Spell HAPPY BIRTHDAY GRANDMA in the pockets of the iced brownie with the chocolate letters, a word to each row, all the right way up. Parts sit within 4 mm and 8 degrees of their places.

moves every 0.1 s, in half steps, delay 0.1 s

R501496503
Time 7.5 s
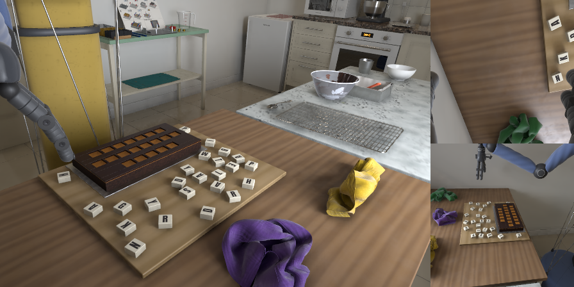C528 R424564351500600500584500554152t500408677i515590678m485590678e363544457

R501496503 B501503501
B502512502
B505524504
B507535506
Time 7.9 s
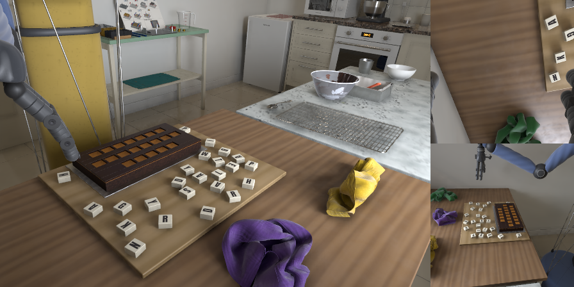C528 R429564353501600501584499554152t500408677i515590678m485590678e368544458

B509545509
B510554511
B512561512
B513565512
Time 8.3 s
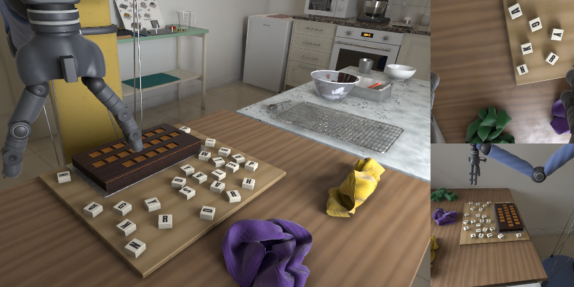C528 R454564363500600500582500557152t500408677i515590678m485590678e385543464

B513566512
B512565513
B512561512
B511556511
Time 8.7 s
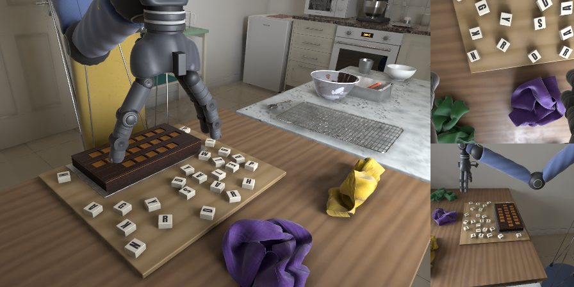C528 R487564377500600500580500560152t500408677i515590678m485590678e415544476

B509548510
B507538508
B506527505
B503515503
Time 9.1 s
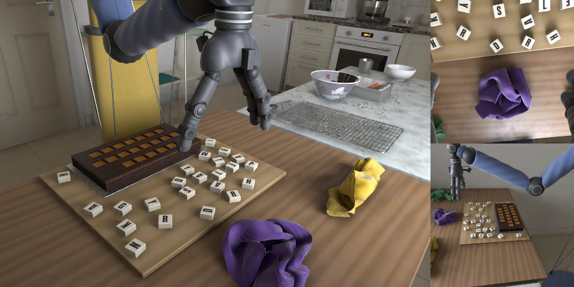C528 R510564387500600500579500562152t500408677i515590678m485590678e437544485

hold
hold
hold
hold
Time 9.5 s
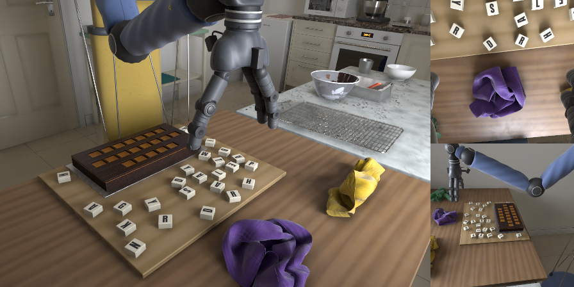C528 R512564388500600500579500562152t500408677i515590678m485590678e441544487

hold
R503496505
R499496502
R500494500498502499500
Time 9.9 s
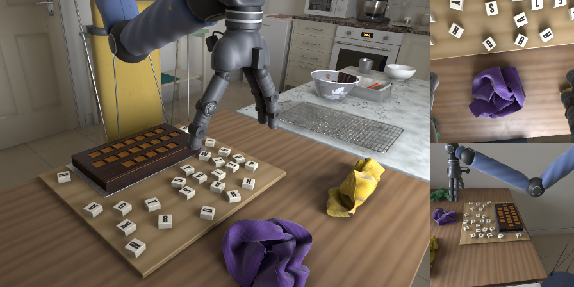C528 R512564389500600500579500562152t500408677i515590678m485590678e441544487

R506492500496502501500
R513488500493502502500
R516484501489504501500
R521482500487504500500
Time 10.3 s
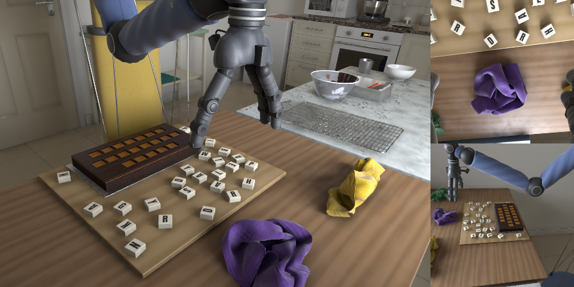C528 R514562388499600497580503561152t500408677i515590678m485590678e440543486

R523480499485506500500
R530476499484506499500e499494489
R533474502484506499500e499494491
R541474504482506499500e497494489
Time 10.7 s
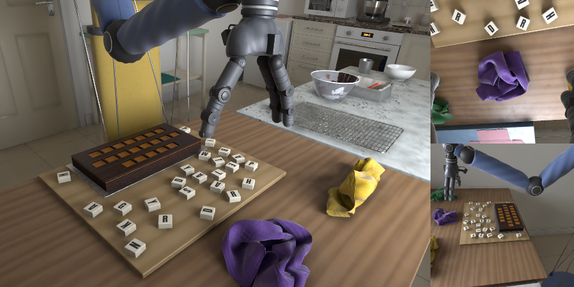C528 R520558387499599484582510556152t500408677i515590678m485590678e439543484

R544472507478508495500e491494487
R549472511476508495500e489496488
R552472516477506493500
R558474522478504491500
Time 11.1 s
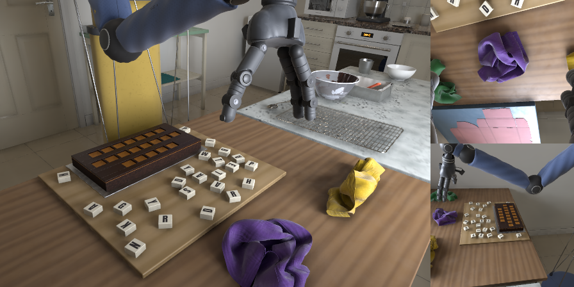C528 R529553388500596470585516550152t500408677i515590678m485590678e437542482

R563476528476504489500
R565480535475504486500
R568484544478504485500e487496488
R570490553478502483500e488496490
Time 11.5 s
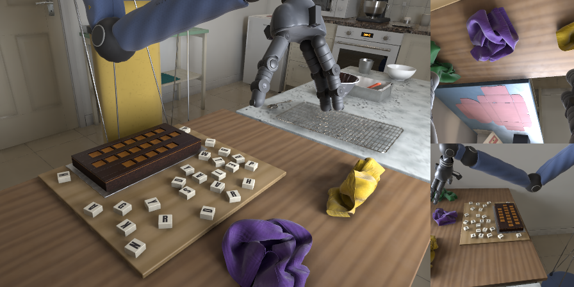C528 R543549393506589454588517544152t500408677i515590678m485590678e433541478

R573494562479498481500
R572504570481496480500
R569508576485494481500
R567514575487490481500
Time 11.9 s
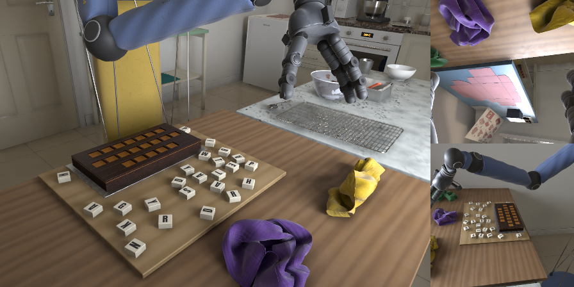C528 R558549406517580442590512542152t500408677i515590678m485590678e429540474

R561518567487484481500e480482469
R555520553486480485500
R542520532486476490500e473458444
R532524512487474494500e472450441
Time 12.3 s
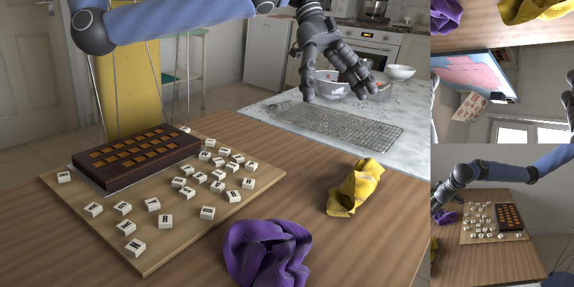C528 R571554419533569436585508552152t500408677i515590678m485590678e423532463

R519526491488474498500e469440436
R505532478491474503500e468434436
R489538469492474506500e465432437
R476542463495476509500e463430438
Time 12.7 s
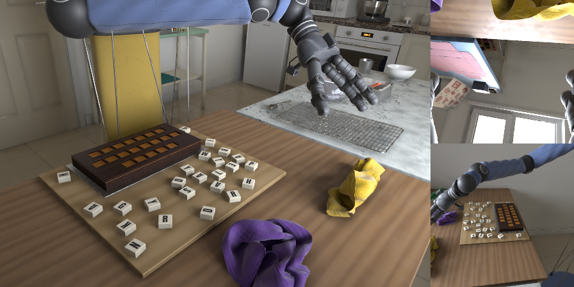C528 R573562415544564437574514566152t500408677i515590678m485590678e416518449

R468544461499476510500e467430444
R467540465500478513500e472428449
R470536476504478514500e482430457
R476530489509476513500e493428460
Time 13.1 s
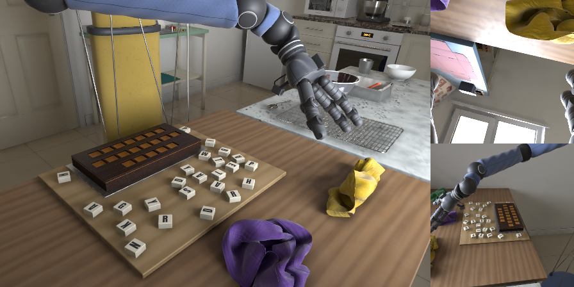C528 R567571409548566442563520575152t500408677i515590678m485590678e411506440

R482526499510476514500e500434466
R486518510512476514500e511434472
R488512519514478517500e520430475
R487508523515478519500e525432479
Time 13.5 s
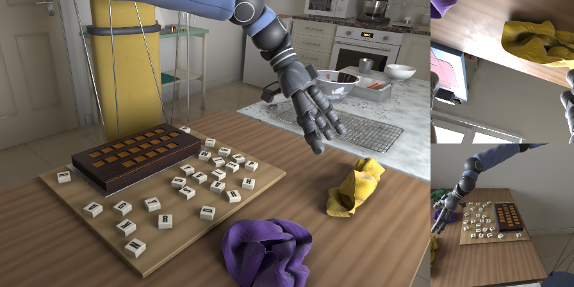C528 R563577409550574456548519586152t500408677i515590678m485590678e410492433

R485504527517480520500e528436484
R482500526517482520500e529438486
R476498524517484520500e529438488
R470496522516486522500e530442490
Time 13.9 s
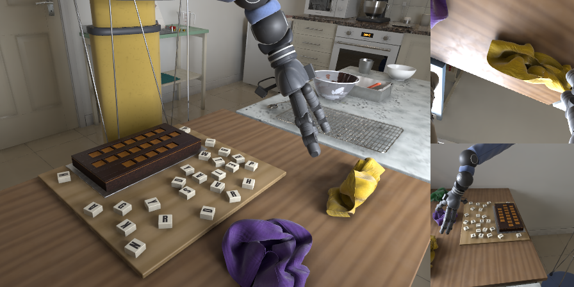C528 R559579415544585471533515593152t500408677i515590678m485590678e414478428

R467490519514490521500e530442492
R463488518514492521500e529446494
R460486513514494523500e528444496
R457484510514494523500e526450498
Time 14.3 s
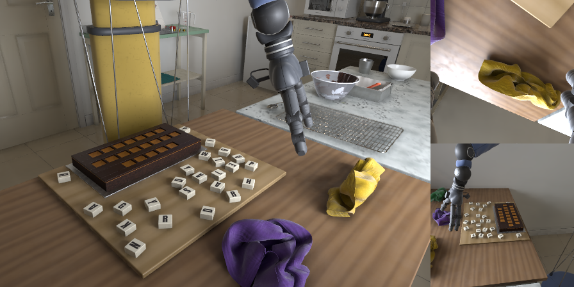C528 R551578418533593483524509597152t500408677i515590678m485590678e418466426

R458480506512496521500e528448498
R457480503511498520500e525452499
R458476502509500519500e523458501
R460476502509502518500e518466501
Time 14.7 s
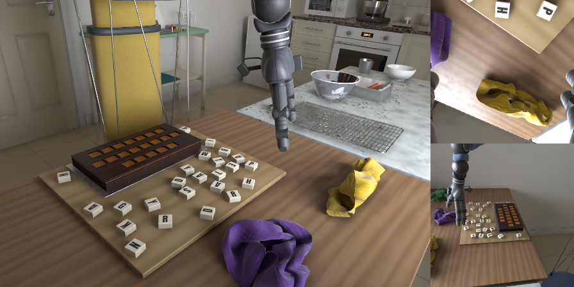C528 R541575419520598491521505598152t500408677i515590678m485590678e421454425

R462476501509502518500e522466503
R466478502508502515500e522466503
R468478501506504514500e518472503
R473478500505504512500e516478503
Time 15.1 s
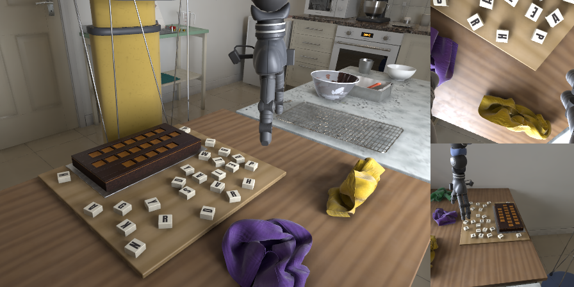C528 R532571418509600497523501597152t500408677i515590678m485590678e423446425

R477482501505502512500e514482502
R481484500503502509500e513488504
R485486502502502507500e514490502
R489486501501502504500
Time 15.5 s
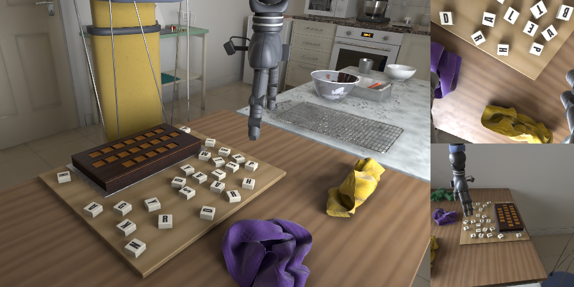C528 R527568418502600499525500597152t500408677i515590678m485590678e425442425

R491496503501500504500
hold
hold
hold
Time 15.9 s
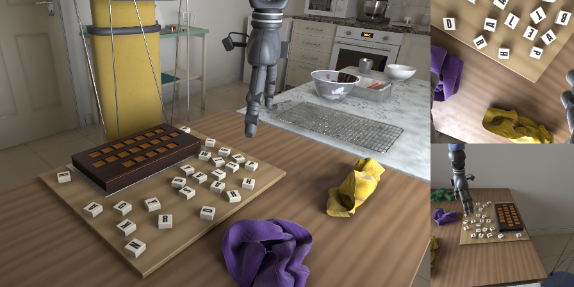C528 R526567417500600500525500597152t500408677i515590678m485590678e425439425

hold
hold
R500496506
R502494507
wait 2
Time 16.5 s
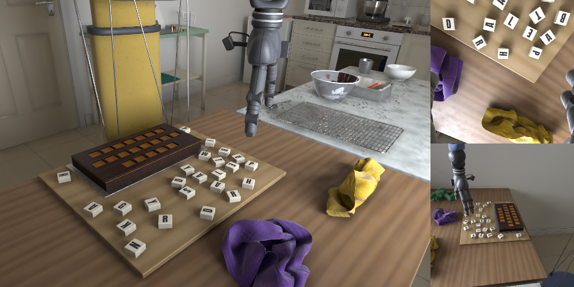C528 R526567418500600500525500597152t500408677i515590678m485590678e426439425

hold
R499500504t500507500i500493500m500493500
R499504504t500512500i500488500m500488500
R499514504t500511500i500489500m500489500
R499524504t500509499i500490499m500490499
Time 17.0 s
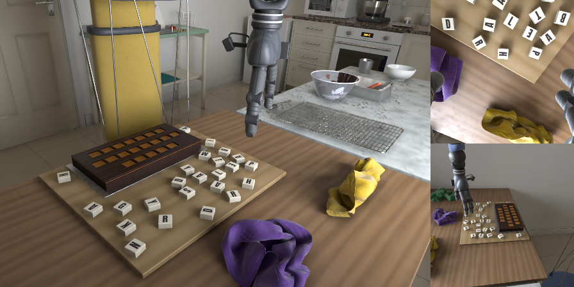C528 R526568418500600500525500597138t500419677i515579679m485579679e426440425

R499536504t500507500i500489500m500489500
R499542504t500506500i500489500m500489500
R501546504t500506500i500488500m500488500
R499546504t500507500i500489500m500489500
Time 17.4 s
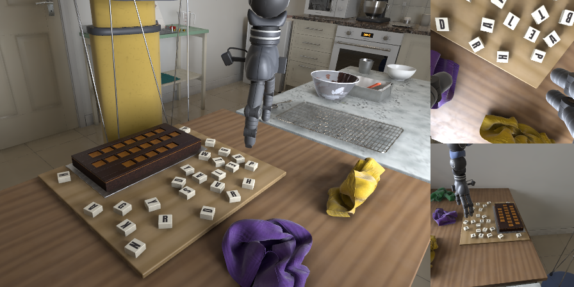C528 R526576418500600500525500597120t500426677i515569678m485569678e427444426

R498546506t500507500i500489500m500489500
R498544506t500508500i500488500m500488500e508528507
R498546506t500508500i500488500m500488500e510532507
R499544504t500509500i500488500m500488500e512532508
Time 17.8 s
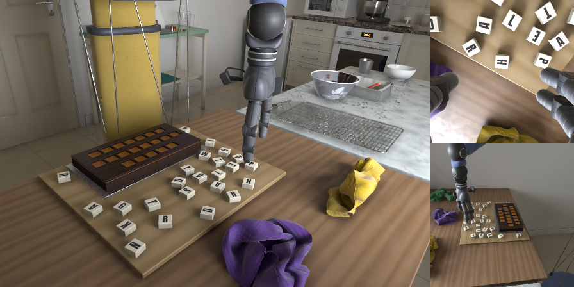C528 R525587419500600500525500597098t500434677i515555678m485555678e428451427

R498546506t500509500i500488500m500488500e512534508
R499546504t500509500i500488500m500488500e514532509
R499544502t500509500i500488500m500488500
R499542502t500509500i500488500m500488500
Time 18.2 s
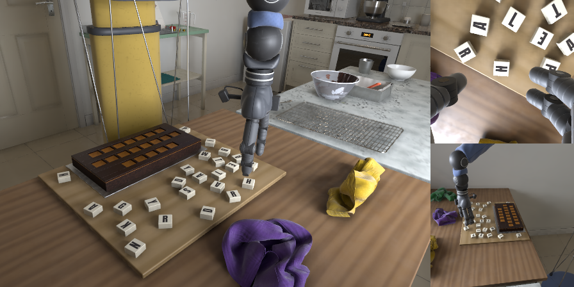C528 R525597419500600500525500597074t500445677i515541678m485541678e430456428

R499538504t500511500i500489500m500489500
R499530504t500512500i500494500m500494500
R501516503t500512500i500496500m500496500
R501506503t500513500
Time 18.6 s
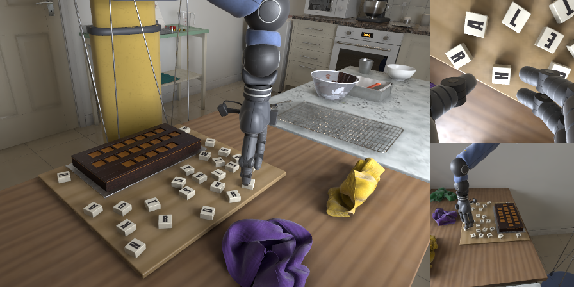C528 R525605419500600500525500597050t500458677i515530678m485530678e432462430

R501500503t500503499i500496499m500496499
R499498504t500511496i500490497m500490497
Rt500503499i500498499m500498499
Rt500512498i500494499m500494499
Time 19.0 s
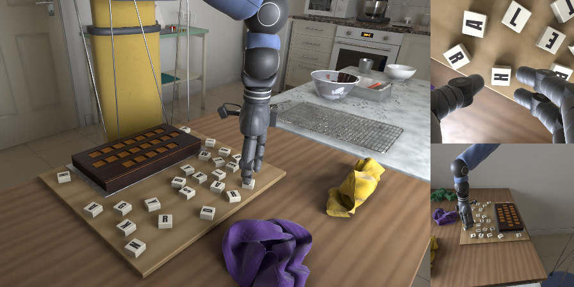C528 R525605419500600500525500597031t500470675i515523676m485523676e432463430

R501496503500502500500t500500502i500505502m500505502
R503500505
R502504507
R502508507i500503500m500503500
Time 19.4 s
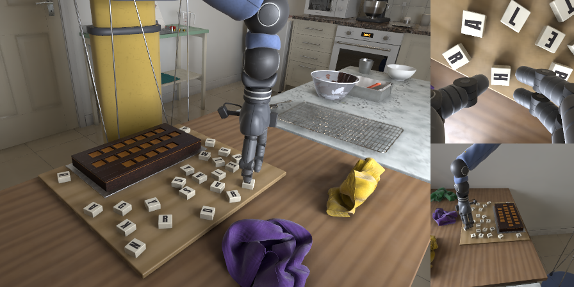C528 R525606420500600500526500597033t500471676i515527678m485527678e432463430

R501508504
R499508504
R499508502
R499508502
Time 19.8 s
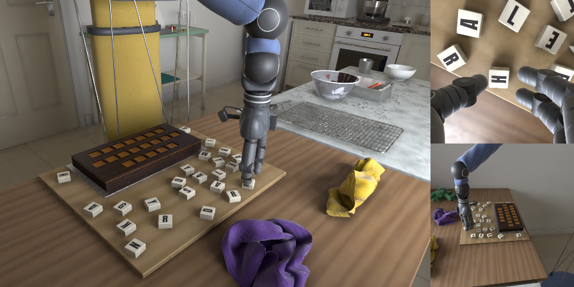C528 R526608420500600500526500597036t500470677i515529678m485529678e433465430

R499510504
R499508504
R499506502
R499504502
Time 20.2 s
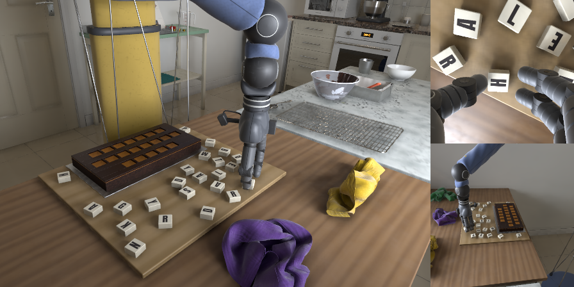C528 R525611420500600500526500597036t500470677i515529678m485529678e433466431

hold
R501502503
hold
R501502503
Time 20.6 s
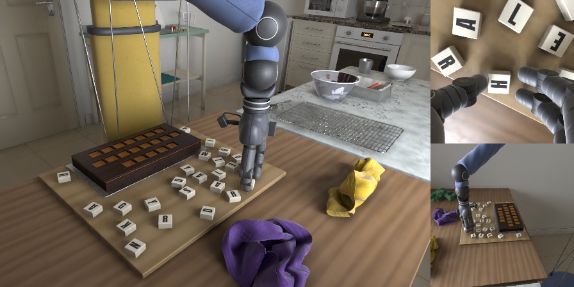C528 R525612420500600500526500597036t500470677i515529678m485529678e433467431

R501502504
R499502504
R499496502
hold
R501496503
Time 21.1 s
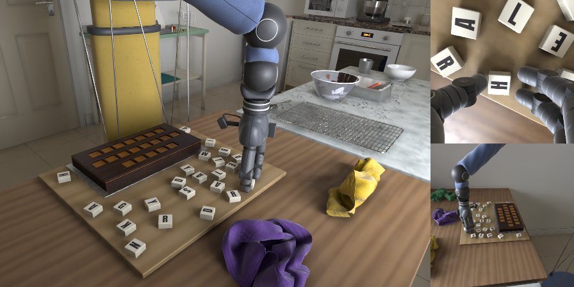C528 R525612420500600500526500597036t500470677i515528678m485529678e433468431

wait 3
Rt500503500i500498500m500498500
Rt500505500i500496500m500496500
Rt500505500
Rt500505500i500496500m500496500
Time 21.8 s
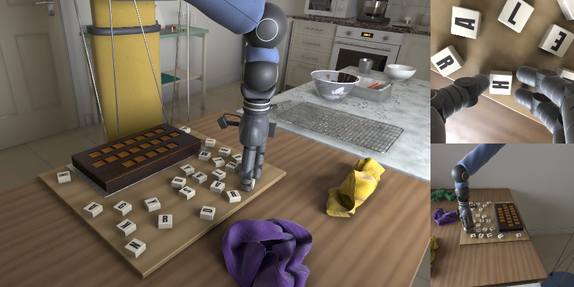C528 R526612420500600500526500597031t500473677i515526678m485526678e434468431

Rt500505500i500496500m500496500
Rt500505500i500496500m500496500
Rt500501500i500499500m500499500
Rt500504498i500498499m500498499
Rt500505498i500497499m500497499
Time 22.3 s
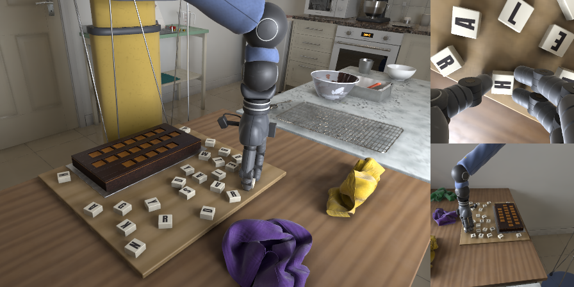C528 R526612420500600500526500597025t500476677i515524678m485524678e434467431

Rt500506498i500496499m500495499
hold
hold
Ri500496499
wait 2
R486472506498494499500
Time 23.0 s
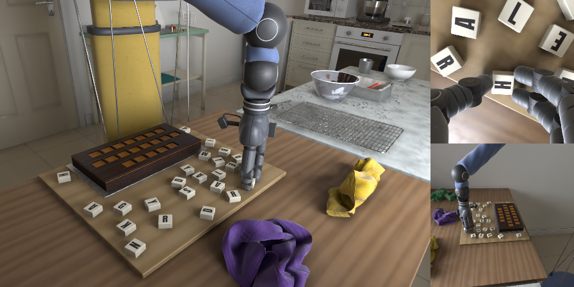C528 R526612420500600500526500597024t500477677i515524678m485523678e434468431

R466444515498486499500
R428428524500470500500
R394434538502456501500
R369458543500446500500e389448466
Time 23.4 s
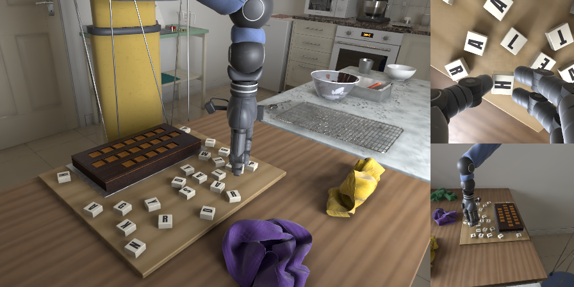C528 R515602423501600499511501599024t500477677i515524678m485523678e424460427

R362486547499442502500e397458474
R361504549501440503500
R361508549501440503500
R362504547501440503500
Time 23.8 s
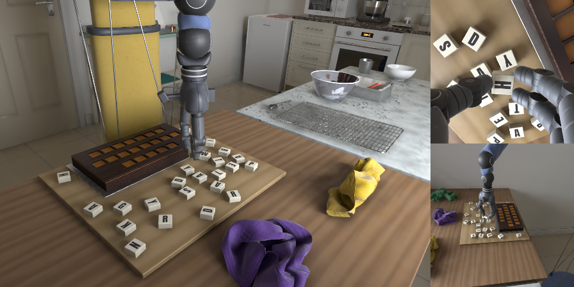C528 R487599433501600499469501595024t500477677i515524678m485523678e401450421

R360504547501440503500e399478496
R369504545501444503500
R383502541499450502500
R417502531501466503500
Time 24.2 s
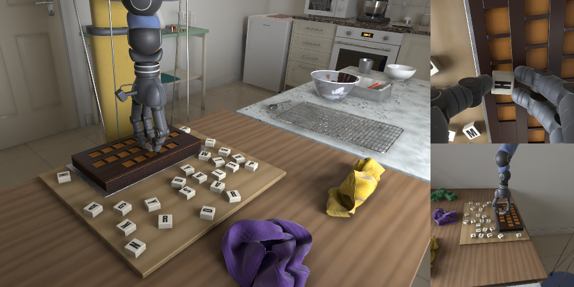C528 R458600442501600499433501574024t500477677i515524678m485523678e378446419

R455498517501480503500e450512506
R487498509e476514503
R497498503e489506501
Re498500499
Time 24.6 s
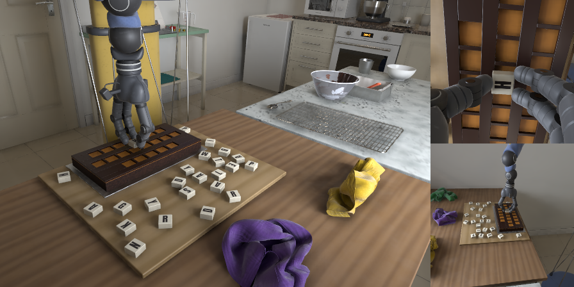C528 R449600445500600500424500565024t500477677i515524678m485523678e367447420

hold
hold
R497496503e485510502
R493498502e476516503
